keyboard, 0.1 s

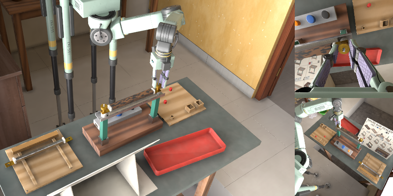R 137 901 1099, 0 100 0, 93 0 38, 25. Base. Camera 1166, 7 67 74, 100 -10 0

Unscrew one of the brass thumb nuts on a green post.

> q12 x6
